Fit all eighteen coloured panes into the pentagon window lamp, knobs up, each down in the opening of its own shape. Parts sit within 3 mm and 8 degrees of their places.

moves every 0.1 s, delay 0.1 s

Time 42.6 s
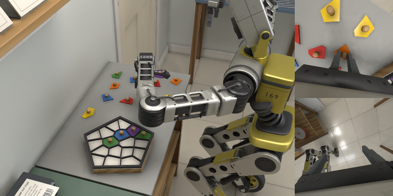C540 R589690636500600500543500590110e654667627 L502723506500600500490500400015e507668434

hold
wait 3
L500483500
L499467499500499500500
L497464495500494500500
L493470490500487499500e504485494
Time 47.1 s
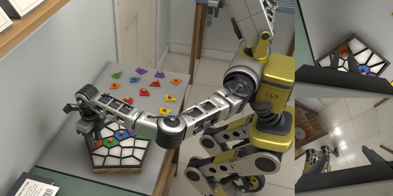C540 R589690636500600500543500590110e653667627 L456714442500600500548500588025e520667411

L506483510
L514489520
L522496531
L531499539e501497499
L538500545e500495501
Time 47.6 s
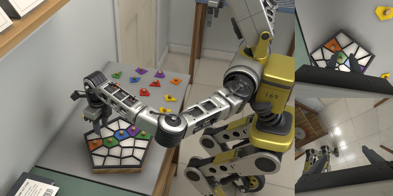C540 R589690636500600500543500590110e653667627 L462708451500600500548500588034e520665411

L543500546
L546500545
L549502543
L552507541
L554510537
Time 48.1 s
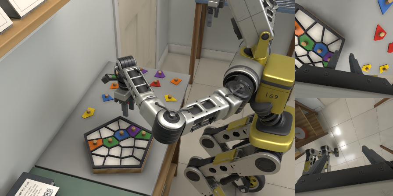C540 R589690636500600500543500590110e653667627 L485708475500600499548501588034e519664413

L556510534e491496514
L554510530e490495517
L549510525e490495517
L540510518
L528510511
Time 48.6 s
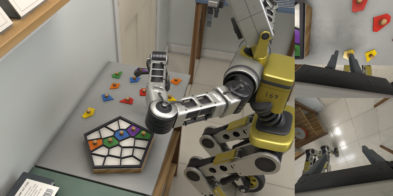C540 R589690636500600500543500590110e654667627 L514713493500600499548501588034e514662421

L516508506
L506505503
hold
hold
hold
L500507500
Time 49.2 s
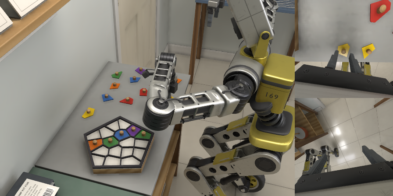C540 R589690636500600500543500590110e654667627 L522717496500600500548500588034e512662425

L500513499500500500492
L500514499
L500512500500500501496
L500507500
L500503500
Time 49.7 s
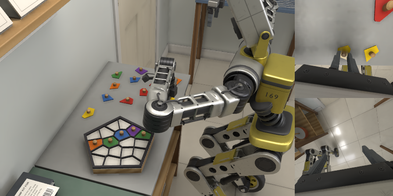C540 R589690636500600500543500590110e654667627 L522722496500600500548500588022e512665425

hold
hold
L500500500500500500478
hold
hold
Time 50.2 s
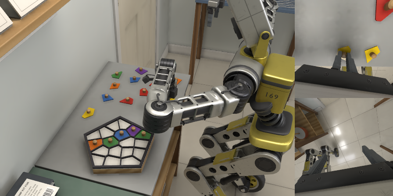C540 R589690636500600500543500590110e654667627 L522723496500600500548500588015e511665425

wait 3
L500483500
L499466499
L494464496500503500500
L487471492500506499500
L476480485500511499500
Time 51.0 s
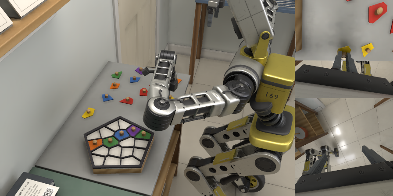C540 R589690636500600500543500590110e654667627 L521714495499600500549500587015e513661424

L466488478500516500500
L459495470500520501500
L456499463500523501500e517507474
L457500458500524501500e518505476
L459500456500525501500
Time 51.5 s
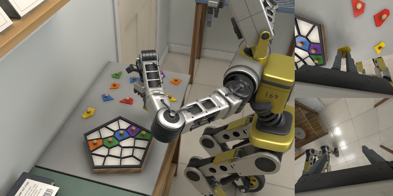C540 R589690636500600500543500590110e654667627 L502706481500600501574499567015e520663412

L463500454499525501500
L466501451499525501500
L470500448499525501500
L474500447499524500500
L479500451500521500500
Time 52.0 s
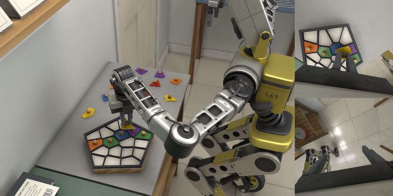C540 R589690636500600500543500590110e654667627 L483706455500600501597500526015e529667401

L484502457500518501500
L489508469499514501500
L493514481499509501500
L497511491
L499505497500501500500
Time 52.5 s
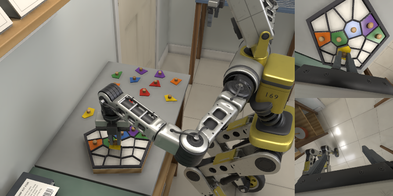C540 R589690636500600500543500590110e654667627 L476708435500600501600500497015e535670397

hold
hold
hold
L500506500
L500512500
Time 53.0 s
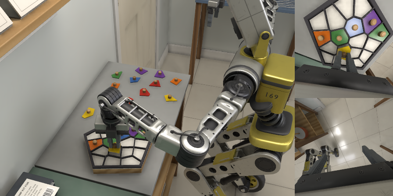C540 R589690636500600500543500590110e654667627 L475710434500600501600500495015e535670396

L500513500
L500510500
L500506500
hold
hold
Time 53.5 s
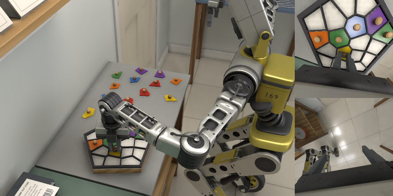C540 R589690636500600500543500590110e654667627 L475716434500600501600500495015e536671396

L500500500500500500510
hold
hold
hold
L500495500
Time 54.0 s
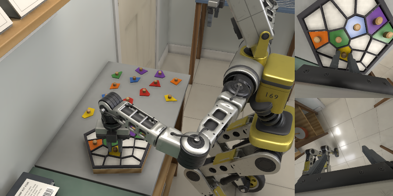C540 R589690636500600500543500590110e654667627 L475716434500600500600500495025e536671396

L500486500
L501481504500500500509
L501483511
L502489522
L503495534e487492512
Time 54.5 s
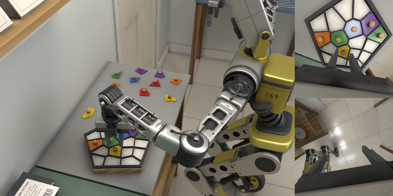C540 R589690636500600500543500590110e654667627 L475709436500600501600500496034e534670397

L504499546
L505499554
L506501558
L505500559
L505500559
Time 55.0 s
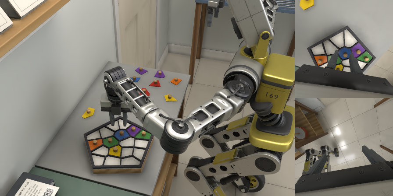C540 R589690636500600500543500590110e654667627 L477708458500600500600500496034e523666407

L506500559500500500500
L506503559e478491541
L505509558
L505512555
L505513549
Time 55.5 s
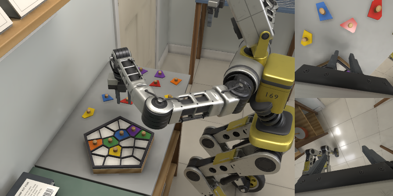C540 R589690636500600500543500590110e654667627 L480709494500600500600500496034e510663429

L504512539
L502513526
L501511514
L500506505
L500502501
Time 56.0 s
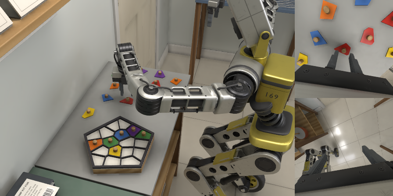C540 R589690636500600500543500590110e654667627 L482716512500600500600500496034e505665444

hold
hold
L500506499
L500513498500500500492
L499514499
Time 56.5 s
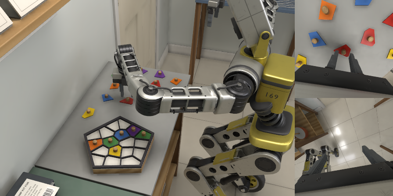C540 R589690636500600500543500590110e654667627 L482718513500600500600500496034e505666444

L499511500500500500496
L500507500
L500503500
L500501500
L500501500500500500478
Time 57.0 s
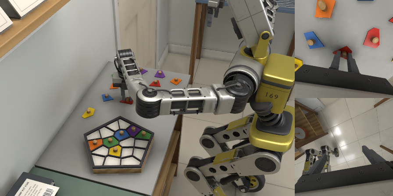C540 R589690636500600500543500590110e654667627 L481723512500600500600500496022e505668444

hold
hold
L500500500
hold
hold
L500483500e501489500
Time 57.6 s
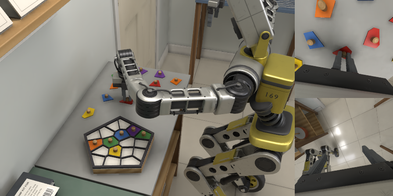C540 R589690636500600500543500590110e654667627 L481723512500600500600500496014e505668444

L500467499
L499464493
L496470485
L493479472
L490488460500499500500
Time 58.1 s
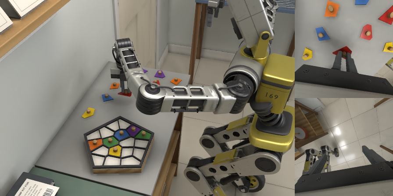C540 R589690636500600500543500590110e653667627 L481709509500600500600500496014e506662442

L487495450
L485498444e515502460
L485500442500499500500e516502463
L485500442e517504466
L486501442499499500500e518505469
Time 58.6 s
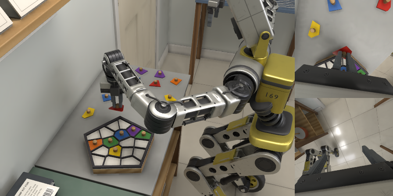C540 R589690636500600500543500590110e653667627 L473706478500600501600500497014e513663422

L486501441499499500500
L485500441
L485500443500499500500
L487500448
L489501456499499500500
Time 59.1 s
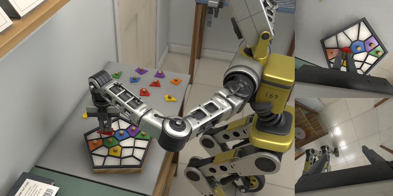C540 R589690636500600500543500590110e654667627 L466706446500600501600500499014e523666407

L492507468
L495514480
L497511490
L499505497
hold
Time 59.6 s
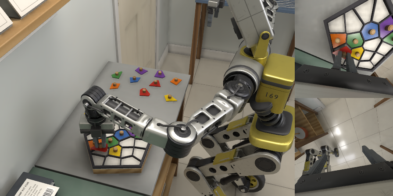C540 R589690636500600500543500590110e654667627 L463710434500600500600500499014e527668403

hold
hold
L500506500
L500512500
L500513500
L500510501
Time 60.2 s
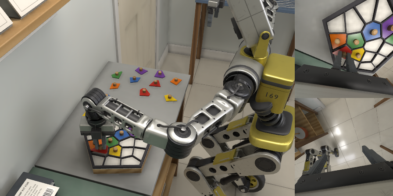C540 R589690636500600500543500590110e654667627 L463713434500600500600500499014e527669403

L500506500
hold
hold
L500501500500500500510
hold
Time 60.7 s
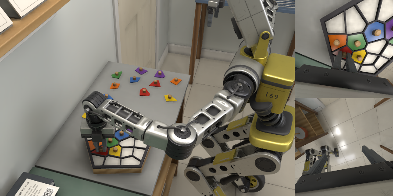C540 R589690636500600500543500590110e654667627 L463715434500600500600500499014e527669403

hold
hold
L500494500
L500485500
L500481504500500500510
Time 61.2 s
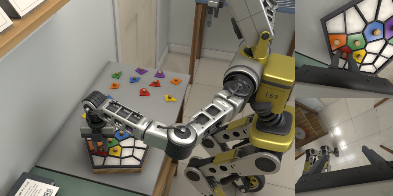C540 R589690636500600500543500590110e654667627 L463714434500600500600500499024e527669403

L499483512e494492507
L499489524e491493510
L498495537e486494516
L498500549e482494522
L497500557
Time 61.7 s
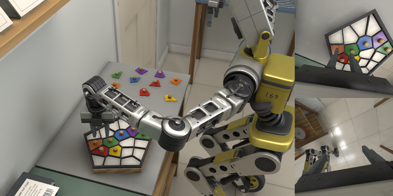C540 R589690636500600500543500590110e654667627 L462708447500600500600500499034e523666408

L497500562
L497500563
L498502563
L498507563e483496543
L497509563
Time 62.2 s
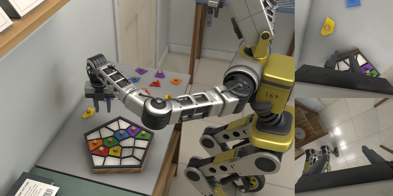C540 R589690636500600500543500590110e654667627 L460708481501600499600499499034e510664427

L497509563
L497510560
L497510553
L498510541
L499510528
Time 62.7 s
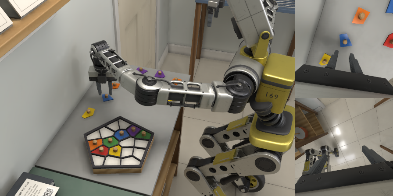C540 R589690636500600500543500590110e654667627 L458713510501600499600499500034e504664455

L499508515
L499505506
hold
hold
hold
hold
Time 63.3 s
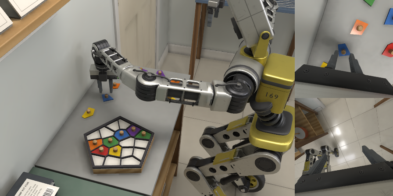C540 R589690636500600500543500590110e654667627 L458717518500600500600500499034e504666464

L500506499
L500513498500500500492
L499515498e500502498
L500512499500500500493e500502498
L500506501
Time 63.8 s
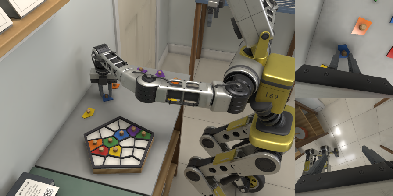C540 R589690636500600500543500590110e654667627 L458722518500600500600500499022e504668463

L500503500
hold
hold
L500500500500500500478
hold
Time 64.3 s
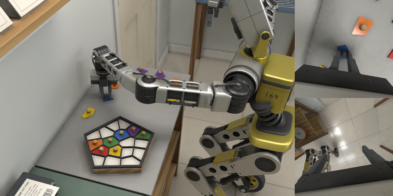C540 R589690636500600500543500590110e654667627 L458723518500600500600500499022e504668463

hold
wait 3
L500483500
L500467499500499500500
L500463494500495500500
L499470485500490500500
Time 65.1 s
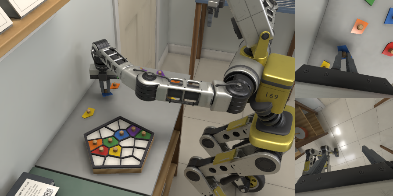C540 R589690636500600500543500590110e653667627 L458716517500600500600500500015e504665463

L498480472500481500500
L497488460500473500500e501493465
L496495450500467500500e504496456
L495498444500463500500e505499456
L495500442500461499500e509502456
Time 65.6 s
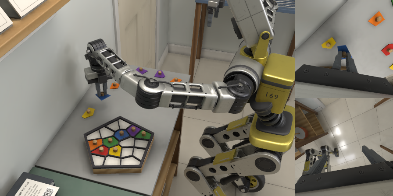C540 R589690636500600500543500590110e654667627 L456706497499600500589501546015e505661448

L496500442500460499500e511502459
L496500442500461500500
L496500443500462500500
L496500448500465500500
L497502455500470500500
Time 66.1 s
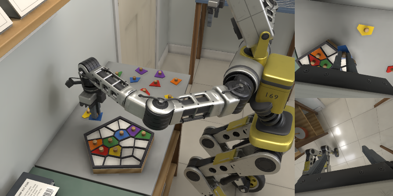C540 R589690636500600500543500590110e653667627 L454706465500600500534500594015e512662425

L498508468499478500500
L498514480499486499500
L499511491500493500500
L500505497
L500501500
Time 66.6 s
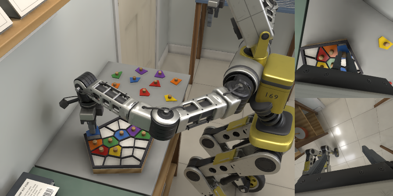C540 R589690636500600500543500590110e653667627 L454710453500600500504500600015e516665417

hold
hold
hold
L500506500
L499512500
L499513500
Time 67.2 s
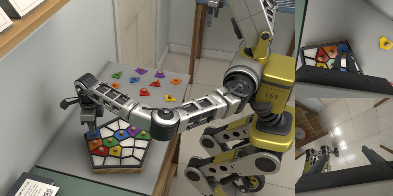C540 R589690636500600500543500590110e653667627 L454712453500600500504500600015e516666417

L500510500
L500506500
hold
hold
L500501500500500500510
hold
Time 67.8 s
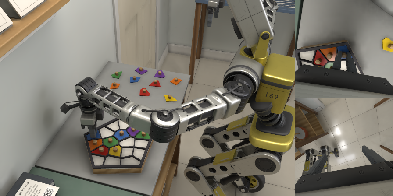C540 R589690636500600500543500590110e653667627 L453715453500600500504500600015e516667417

hold
hold
L500494500e501494500
L500485500
L502480504500502500509
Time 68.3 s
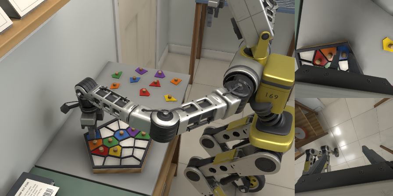C540 R589690636500600500543500590110e653667627 L453715453500600500504500600025e516666417

L506483510500504500500
L513489521500508500500
L521495533500513500500
L527499543500518500500
L532500550500521499500
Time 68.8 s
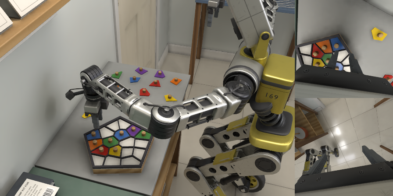C540 R589690636500600500543500590110e653667627 L459708462500600500517500599034e515664418

L535502554500522499500e491495517
L536505556500522500500e490494521
L535507555500522500500
L535509555500522499500
L535508556500523499500
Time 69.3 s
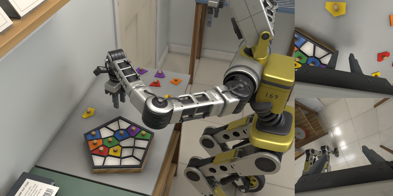C540 R589690636500600500543500590110e653667627 L475709488499600500552501586034e510662428

L535507556501523500500e489498540
L533508552501521500500e492498538
L530508546500519500500e494501538
L523508536500514500500e496503533
L515507525501510500500e498503523
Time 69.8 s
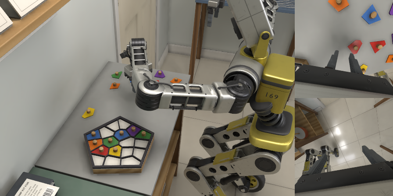C540 R589690636500600500543500590110e653667627 L494713518500600499582500557034e505662449

L509506514501506500500e500500510
L503504505e500501504
hold
hold
L500501500
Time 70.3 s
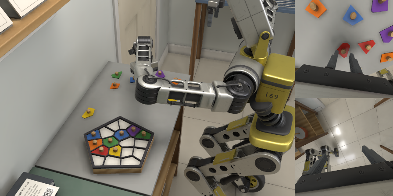C540 R589690636500600500543500590110e653667627 L500716527500600500589500546034e504663456

hold
L500500500
L500503500
L500509499
L500514499500500499492
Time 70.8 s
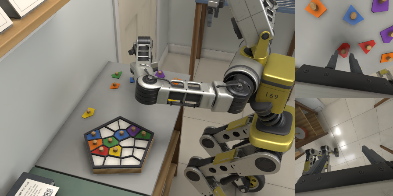C540 R589690636500600500543500590110e654667627 L500717528500600500589500546034e504663456

L500514499
L500510500500500500493
hold
L500502500
L500501500500500500478
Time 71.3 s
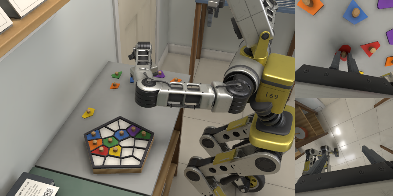C540 R589690636500600500543500590110e654667627 L500723527500600500589500546022e504666455

hold
hold
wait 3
L500483500
L500467499500499500500
L499463492500496500500
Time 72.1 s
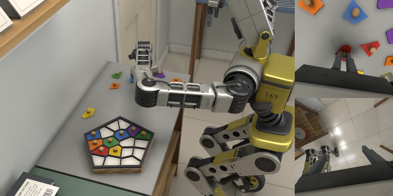C540 R589690636500600500543500590110e654667627 L500720527500600500589500546015e504665455

L497470483500491500500e503484485
L494479470500483500500e504489472
L492488458500476500500e506495461
L490495448500471500500e510499451
L489499441500468499500
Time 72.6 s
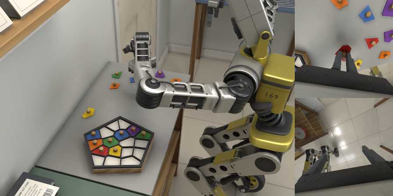C540 R589690636500600500543500590110e654667627 L497706515500600500575500566015e506659443

L489500438500466499500
L489500438499465500500
L489500439499465500500
L488500439499466500500
L488500438499466500500
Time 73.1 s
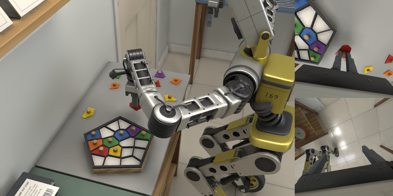C540 R589690636500600500543500590110e654667627 L492706485500600501526500597015e518663415

L489500439500466500500
L490500445500469500500
L491501453499474500500
L493507466499481500500
L496513479499488500500
